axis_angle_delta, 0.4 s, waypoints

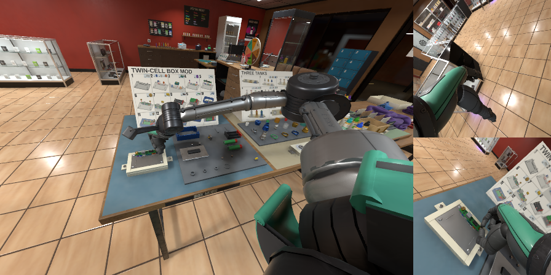R 534 -195 36, 5 1 -100, 100 -4 5, 0, tips 18 36 106, 19 56 108, 6 44 72, -10 41 65, -22 40 58. L 477 359 298, 0 0 -100, -85 -53 0, 96, tips 15 12 123, 21 -106 124, 4 -106 125, -13 -107 122, -28 -104 102. Base. Head -40 30. Camera 130 -59 400, 59 -56 -59, -64 -76 9

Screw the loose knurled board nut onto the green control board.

right position: 0.0 0.0 -0.1; gripper: 0.3; thumb: -0.7 -0.2 0.0; index: 0.5 0.3 0.0; middle: 0.0 0.0 -0.1; ring: 0.0 0.0 -0.1; little: 0.0 0.0 0.0
left position: 0.0 0.0 0.0
base: 0.0 0.0 0.0
